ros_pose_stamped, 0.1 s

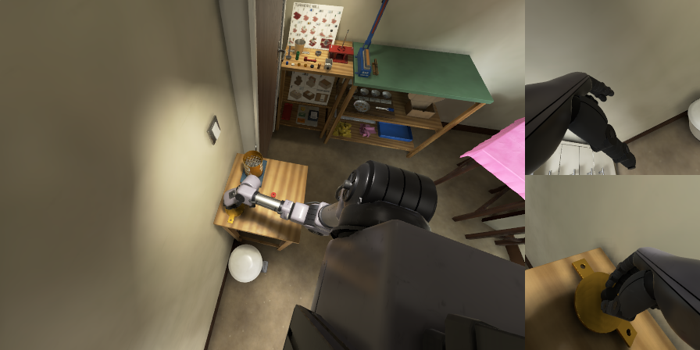R 429 -248 37, 0 0 -100, 81 58 0, 21, tips 15 28 125, 22 65 126, 5 64 126, -11 40 66, -27 38 59. L 170 295 165, 0 0 -100, -97 -25 0, 96, tips 15 12 123, 26 -105 124, 5 -106 125, -16 -106 122, -40 -102 103. Base. Head -67 63. Camera 184 -58 944, 17 -41 -89, -92 -39 0
right_pose: {position: {x: 0.4290, y: -0.2477, z: 0.0374}, orientation: {x: 0.457, y: 0.889, z: 0.001, w: 0.001}}
right_gripper: {position: 0.0209}
right_thumb: {thumb_x: 0.0149, thumb_y: 0.0283, thumb_z: 0.1246}
right_index: {index_x: 0.0220, index_y: 0.0647, index_z: 0.1257}
right_middle: {middle_x: 0.0050, middle_y: 0.0636, middle_z: 0.1258}
right_ring: {ring_x: -0.0113, ring_y: 0.0400, ring_z: 0.0656}
right_little: {little_x: -0.0271, little_y: 0.0377, little_z: 0.0592}
left_pose: {position: {x: 0.1700, y: 0.2948, z: 0.1650}, orientation: {x: -0.789, y: 0.614, z: 0.000, w: 0.001}}
left_gripper: {position: 0.0960}
left_thumb: {thumb_x: 0.0150, thumb_y: 0.0120, thumb_z: 0.1231}
left_index: {index_x: 0.0259, index_y: -0.1054, index_z: 0.1244}
left_middle: {middle_x: 0.0050, middle_y: -0.1062, middle_z: 0.1253}
left_ring: {ring_x: -0.0161, ring_y: -0.1063, ring_z: 0.1217}
left_little: {little_x: -0.0397, little_y: -0.1020, little_z: 0.1032}
base: {forward: 0.0000, left: 0.0000, turn_left: 0.000}
head: {pan: -1.171, tilt: 1.106}

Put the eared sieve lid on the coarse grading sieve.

right_pose: {position: {x: 0.4287, y: -0.2479, z: 0.0371}, orientation: {x: 0.457, y: 0.889, z: 0.000, w: 0.001}}
right_gripper: {position: 0.0023}
right_thumb: {thumb_x: 0.0179, thumb_y: 0.0562, thumb_z: 0.1136}
right_index: {index_x: 0.0210, index_y: 0.0488, index_z: 0.1207}
right_middle: {middle_x: 0.0050, middle_y: 0.0504, middle_z: 0.1196}
right_ring: {ring_x: -0.0113, ring_y: 0.0400, ring_z: 0.0626}
right_little: {little_x: -0.0271, little_y: 0.0377, little_z: 0.0562}
left_pose: {position: {x: 0.1699, y: 0.2948, z: 0.1650}, orientation: {x: -0.789, y: 0.614, z: 0.000, w: 0.001}}
base: {forward: 0.0000, left: -0.0001, turn_left: 0.000}
